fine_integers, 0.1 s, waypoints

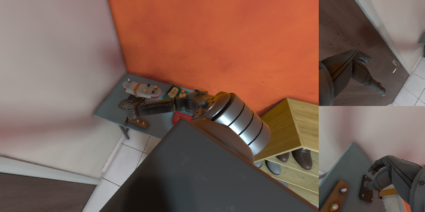R 532 -243 896, 23 -28 -93, 97 15 20, 27, tips 12 20 105, 20 59 106, 5 59 106, -8 33 56, -18 33 50. L 367 435 1552, 0 0 -100, -100 0 0, 81, tips 13 10 103, 18 -89 104, 3 -89 105, -11 -90 102, -24 -88 86. Base. Head -50 54. Camera 100 -55 1523, 38 -45 -81, -76 -65 0
53169,-24321,89635,18378,20727,-849,2687,1228,1967,10464,2023,5897,10558,513,5931,10565,-820,3343,5552,-1801,3304,5022,36697,43517,155186,22201,-22206,-27,8060,1266,1029,10332,1775,-8899,10427,332,-8948,10526,-1055,-9014,10208,-2364,-8790,8573,0,0,0,-8642,9460

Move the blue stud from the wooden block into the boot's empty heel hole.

53324,-24326,87208,21818,20565,-140,2751,1218,1953,10469,2026,5892,10560,511,5936,10562,-823,3335,5550,-1785,3306,5030,36683,43479,155206,22206,-22214,-14,8060,1263,1029,10332,1775,-8898,10427,331,-8947,10526,-1057,-9014,10208,-2365,-8789,8573,-5,10,2,-8583,9434
